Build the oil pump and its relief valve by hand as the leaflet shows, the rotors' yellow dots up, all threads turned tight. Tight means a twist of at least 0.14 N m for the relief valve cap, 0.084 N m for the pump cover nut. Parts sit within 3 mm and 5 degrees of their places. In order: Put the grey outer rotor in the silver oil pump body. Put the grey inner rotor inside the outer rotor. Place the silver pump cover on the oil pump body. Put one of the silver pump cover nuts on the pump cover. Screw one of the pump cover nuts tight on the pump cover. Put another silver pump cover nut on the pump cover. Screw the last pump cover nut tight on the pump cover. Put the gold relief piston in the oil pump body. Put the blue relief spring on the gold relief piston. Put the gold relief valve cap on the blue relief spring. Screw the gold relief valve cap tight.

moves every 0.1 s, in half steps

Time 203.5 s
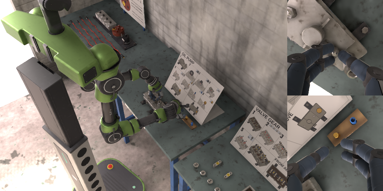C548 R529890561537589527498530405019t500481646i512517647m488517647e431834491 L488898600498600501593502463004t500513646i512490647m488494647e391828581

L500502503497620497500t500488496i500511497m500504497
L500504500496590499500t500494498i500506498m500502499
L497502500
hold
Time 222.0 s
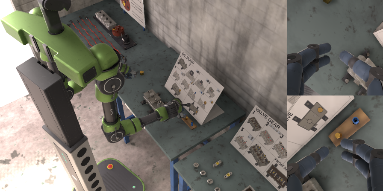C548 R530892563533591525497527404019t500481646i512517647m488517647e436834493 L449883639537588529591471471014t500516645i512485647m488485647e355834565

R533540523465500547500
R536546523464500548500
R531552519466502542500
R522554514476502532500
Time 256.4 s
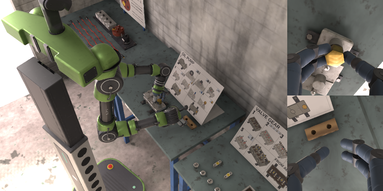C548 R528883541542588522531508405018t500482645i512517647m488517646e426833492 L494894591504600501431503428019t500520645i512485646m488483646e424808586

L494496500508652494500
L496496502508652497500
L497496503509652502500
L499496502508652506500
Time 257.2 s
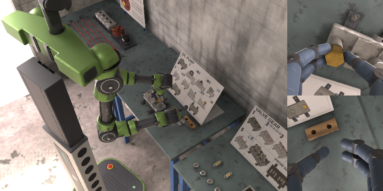C548 R528883542542588522531508405018t500482645i512517647m488517646e426833492 L494894591501600499425502566019t500520645i512485645m488482646e425808575

L502496501503652503500
L502496501503652500500
L502496501504652498500
L500496500503652497500
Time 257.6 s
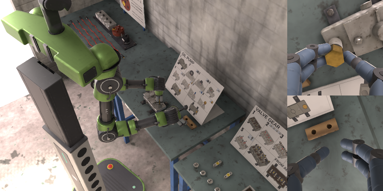C548 R528883542542588522532508405018t500482645i512517647m488517646e426833492 L494894591499600498506502600019t500520645i512485645m488483646e411819572

L500496500503654497500
L501496498501652496500
L501496498501648496500
L501496498500640494500
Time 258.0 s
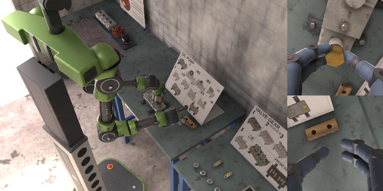C548 R528883542542588522531508405018t500482645i512517647m488517646e426833492 L494894591497600499576503565019t500520645i512485645m488483646e398827573

L501494498501614493500
L501494498501574493500
hold
Lt500492497i500503499
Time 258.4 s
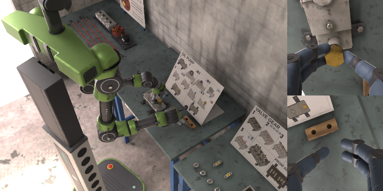C548 R528883542542588522531508405018t500482645i512517647m488517646e426833492 L494894591499600501596500529019t500520645i512484645m488482646e393829575

Lt500493498i500503499m500507498
Lt500492498i500504499m500508498
Lt500491497i500505498m500509497
Lt500495498i500503499m500505498
L500496497500496500500t500501500i500501500m500501500
L497494497500472500500t500502500i500499500m500499500
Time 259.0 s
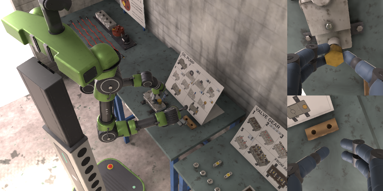C548 R528883542542588522531508405018t500482645i512517647m488517646e426833492 L495894591500600500596500528021t500520645i512483646m488481646e392829575

L497496497500434500500t500503500i500497500m500497500
L497496497498396499500t500504500i500496500m500496500
L498498499500370500500i500496500
L500498500501356498500m500498500
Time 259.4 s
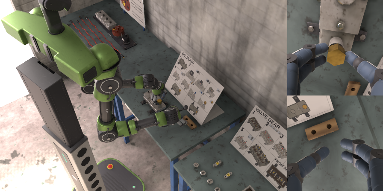C548 R528883541542588522531508405018t500482645i512517647m488517646e426833492 L494894591499600499575502566028t500524645i512480646m488478646e396827573

L502498501504352498500
L500496503504350498500
L500496503504348498500
L499496502503348500500i500498500m500499500
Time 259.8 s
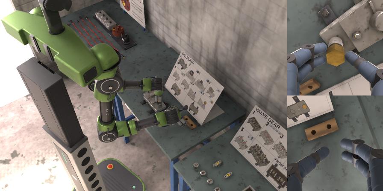C548 R528883541542588522531508405018t500482645i512517647m488517646e426833492 L494894591500600499504501600030t500525645i512478646m488477646e409821572

L497496500501348498500i500497500m500498500
L496496502500348497500t500501500
L493494502498350493500
L493494502498350490500m500499500
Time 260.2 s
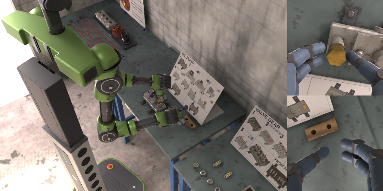C548 R528883541542588522531508405018t500482645i512517647m488517646e426833492 L495894591502600499438502578033t500526645i512476646m488475646e423810574

L492496501496350489500
L493496502494350492500
L493498502491350495500i500499500
L496496502490348499500
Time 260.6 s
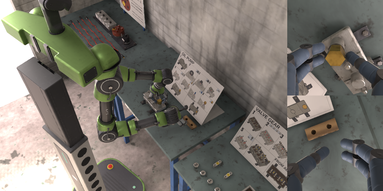C548 R528883541542588522531508405018t500482645i512517647m488517646e426833492 L494894591509600501400509499034t500526645i512475646m488475646e426807579

L497496500488348505500
L497496500488348508500
L497496500488350511500
L496498499491350511500
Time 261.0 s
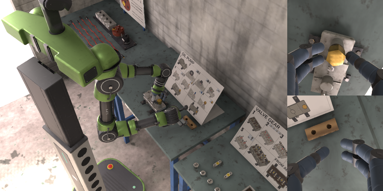C548 R528883542542588522531508405018t500482645i512517647m488517646e426833492 L495893591505600502433505426034t500526645i512475646m488475646e424808585

L497498497494350508500
L497498497493348505500
L494498498496348502500
L494496498497348500500
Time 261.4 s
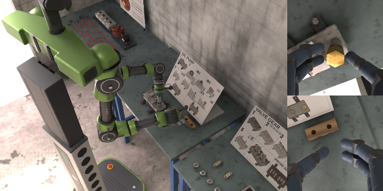C548 R528883542542588522531508405018t500482645i512517647m488517646e426833492 L495894591500600501508501400034t500526645i512475646m488475646e412817585

L494496498498350499500
L497496497498350499500
L497498497498350496500
L500498497498366496500
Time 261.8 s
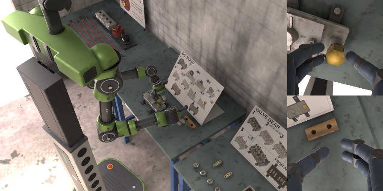C548 R528883542542588522531508405018t500482645i512517647m488517646e426833492 L494894591498600501578502437034t500526645i512475646m488475646e398826581

L500496497500408494500
hold
L498498499500480497500
hold
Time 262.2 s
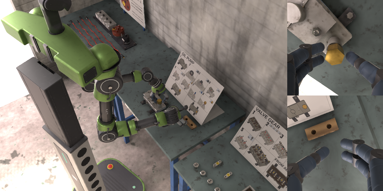C548 R528883541542588522531508405018t500482645i512517647m488517646e426833492 L495893591500600500596500472034t500526645i512475646m488475646e393828578

hold
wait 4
L496500499
hold
hold
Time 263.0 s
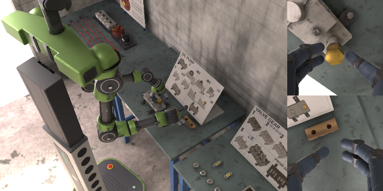C548 R528883542542588522531508405018t500482645i512517647m488517646e426833492 L495893591500600500596500473034t500526645i512475646m488475646e393828578

hold
L497498500t500496500i500504500m500505500
L497498500500502500500
hold
L499498502500504500500t500496500i500504500m500505500
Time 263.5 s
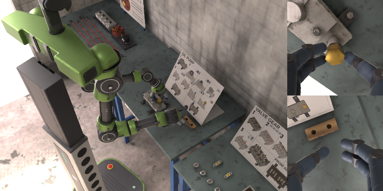C548 R528883542542588522531508405018t500482645i512517647m488517646e426833492 L494893591500600500596500472026t500522645i512478646m488479646e393828578

Lm500504500
L497498500500510500500t500496500i500504500m500505500
L497498500500548500500t500502500i500504500m500499500
L497500500500590500500i500501500m500499500
